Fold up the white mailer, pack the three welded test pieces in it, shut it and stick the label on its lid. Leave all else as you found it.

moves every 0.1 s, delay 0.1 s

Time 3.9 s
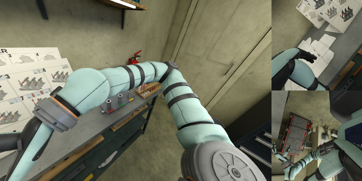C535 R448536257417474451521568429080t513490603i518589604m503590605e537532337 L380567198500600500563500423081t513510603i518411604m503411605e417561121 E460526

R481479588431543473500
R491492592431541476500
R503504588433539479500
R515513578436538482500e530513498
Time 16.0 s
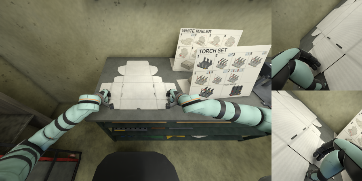C551 R551616330492598518506483598033t510517605i518563606m504562605e622569271 L459616330508598517507517402032t509483604i518438605m504438605e398603262 E500543

R495481500501499505500t504498500 L504482500501501495500t506504501
R492476499501497505500e502486503 L508477498501503495500t507501501e500494510
R487476498500495505500t508500501e500486506 L513476498501505495500t509500501e501493513
R482478499500494505500t510501501 L517478499500506495500
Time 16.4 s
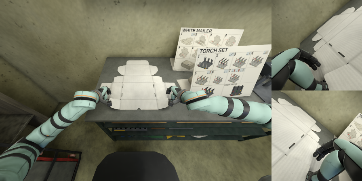C551 R549609330485597518504483598035t507514604i518563606m504562605e624564270 L461609330514597518504517402037t508487605i518438605m504437605e397601263 E500543

R478481500500493505500t512500501 L521480500500507494500t513499500
R476485500500492505500t514500501 L524485500500508494500t515499500
R473491501500492505500t516501501 L527491501500507496500t516498500
R471497502500493504500t516501500 L529497502500507496500t517498500
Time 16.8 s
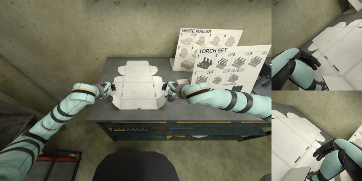C550 R540600331478596516494482598034t508515604i518563606m504562605e622561274 L469600331522596516494517402036t507486604i518438605m504437605e399599271 E500543

R471504502500494503500t513500500 L530505502500507496500t515498500
R473507503500493503500t504499500 L529509503500507497500
R475510501500493502500t501498500 L525511501501507499500
R477512498501493501500t499499500 L522511498501507499500t498500501
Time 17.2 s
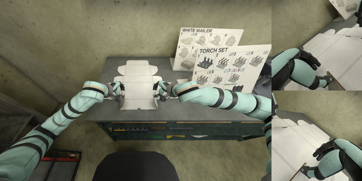C551 R528602331472595512484484597034t523516604i518563606m504562605e616565279 L482602331528595511484516403034t524484604i518438605m504437605e406600274 E500543

R480514496501494500500t498499500 L518514496501506499500t496500501
R484516497501495500500t496499501 L514516497501505500500t495501501
R490517499500496500500t495499501 L509517499500503500500t494501500
R496517500t494500500 L504517500500502499500
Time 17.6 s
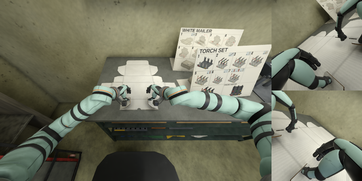C551 R520609330471595510476483595034t521515605i518563606m504562605e611572283 L489609330529595510476517405033t520484605i518438605m504437605e410603274 E500543

R499512500t493500500 L501512499t494501500
R500507499t492501500 L499507499t495501500
Lt495500500
R501498499t495500500 L498500500500500501500t495501500
